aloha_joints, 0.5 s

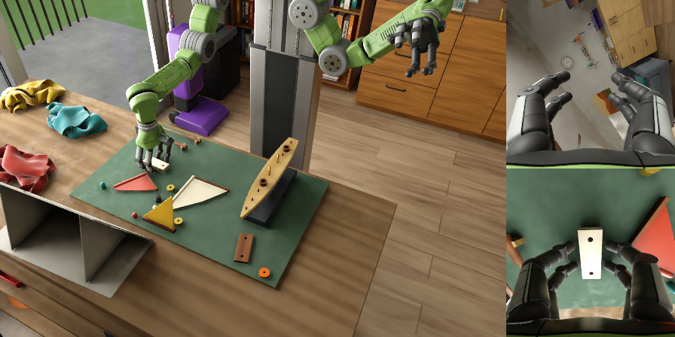R joints -1 6 19 68 143 113 147, 510 -187 25, 0 0 -100, 100 -5 0, 43, tips 19 -30 147, 18 29 147, -18 29 147, -18 -30 147. L joints 88 -20 48 111 122 -112 -35, 341 480 494, 100 1 -9, -8 50 -86, 60, tips 18 38 147, 18 -38 147, -18 -38 146, -18 38 146. Torso joints 817. Base. Camera 1243 534 935, -65 -32 -69, -45 89 1
[1.537, -0.358, 0.833, 1.937, 2.126, -1.962, -0.608, 0.48, 0.018, 0.038, 0.147, 0.018, -0.038, 0.147, -0.018, -0.038, 0.146, -0.018, 0.038, 0.146, -0.023, 0.110, 0.326, 1.182, 2.494, 1.972, 2.564, 0.34, 0.019, -0.030, 0.147, 0.018, 0.029, 0.147, -0.018, 0.029, 0.147, -0.018, -0.030, 0.147, 0.817, 0.000, 0.000, 0.000]

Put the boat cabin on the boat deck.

[1.537, -0.358, 0.833, 1.937, 2.126, -1.962, -0.608, 0.48, 0.018, 0.038, 0.147, 0.018, -0.038, 0.147, -0.018, -0.039, 0.146, -0.018, 0.038, 0.146, -0.023, 0.109, 0.326, 1.183, 2.494, 1.972, 2.564, 0.21, 0.019, -0.022, 0.147, 0.018, 0.022, 0.147, -0.018, 0.022, 0.147, -0.018, -0.022, 0.147, 0.817, 0.000, 0.000, 0.000]
